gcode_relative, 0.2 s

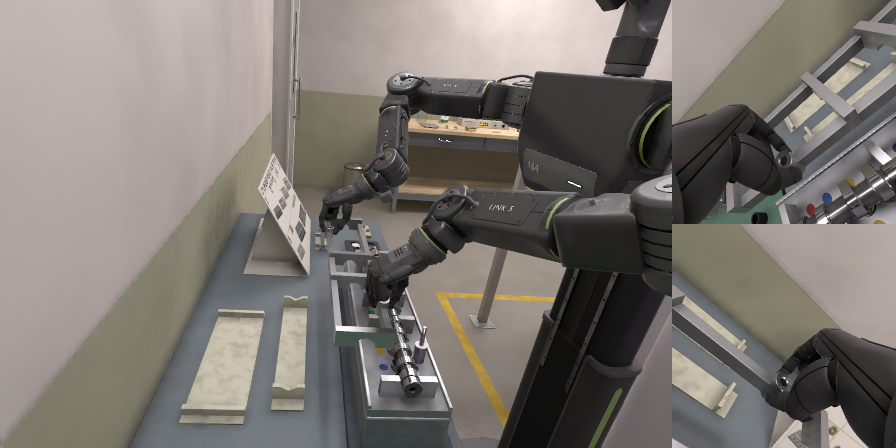R 514 -201 1077, 18 -2 -98, 97 -13 18, 7, tips 14 26 104, 14 54 105, 6 38 52, -8 35 47, -18 35 43. L 472 100 1077, 1 0 -100, -99 13 -1, 7, tips 13 -26 104, 13 -53 105, 5 -37 53, -9 -36 47, -18 -35 42. Base. Camera 679 625 1454, -19 -90 -40, -98 18 8

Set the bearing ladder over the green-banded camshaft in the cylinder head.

T1 G91 G1 X-37.8 Y4.8 Z-3.8 A0.0 B0.0 C0.0 S0.0
T2 G91 G1 X-38.1 Y5.2 Z-3.4 A0.0 B0.0 C0.0 S0.0
